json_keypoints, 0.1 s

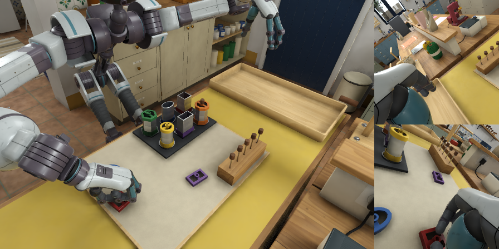R 793 -382 22, 3 3 -100, 53 84 4, 8, tips 24 36 133, 27 74 135, 9 54 92. L 674 323 295, 0 0 -100, -100 4 0, 119, tips 21 14 152, 30 -130 154, 6 -130 154. Camera 1202 -523 651, -56 52 -64, 66 75 4
{"right": {"points": [790.2, -385.7, 142.1, 786.0, -393.8, 21.7, 800.9, -370.4, 22.8], "thumb": [24.3, 35.9, 133.4], "index": [26.7, 73.9, 135.4], "middle": [8.7, 54.2, 92.4]}, "left": {"points": [673.7, 322.6, 415.1, 604.4, 325.6, 295.0, 743.3, 319.9, 295.1], "thumb": [21.5, 13.6, 151.9], "index": [29.9, -129.6, 153.6], "middle": [5.8, -130.1, 154.5]}}

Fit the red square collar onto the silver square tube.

{"right": {"points": [790.2, -385.7, 142.1, 787.6, -391.4, 21.8, 799.4, -372.8, 22.7], "thumb": [24.3, 39.9, 133.4], "index": [27.7, 68.9, 135.4], "middle": [8.7, 54.2, 92.6]}, "left": {"points": [673.6, 322.7, 415.1, 604.3, 325.8, 295.0, 743.2, 320.0, 295.2]}}
